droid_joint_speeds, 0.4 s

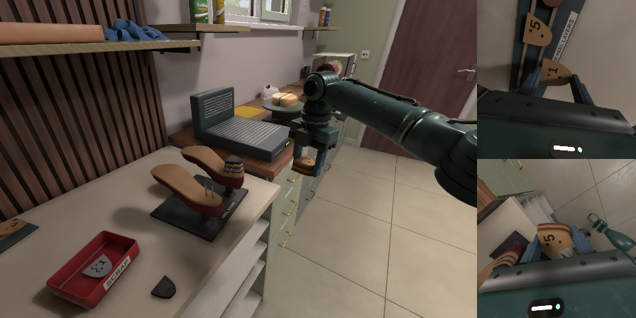R joints 96 20 -85 50 90 -99 -97, 611 -182 1008, -1 0 -100, -79 -61 0, 55. L joints 101 87 -111 66 -85 81 -30, 354 664 884, 0 0 -100, -16 -99 0, 57. Torso joints 364. Base. Head 0 30. Camera 120 0 1317, 87 0 -50, 0 -100 0

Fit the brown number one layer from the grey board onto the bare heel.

[0.00, 0.00, 0.00, 0.00, 0.00, 0.00, 0.00, 0.55, 0.02, 0.12, 0.21, 0.94, -0.17, 0.19, 0.51, 0.55, 0.000, 0.000, 0.000, 0.000, 0.00, 0.00]
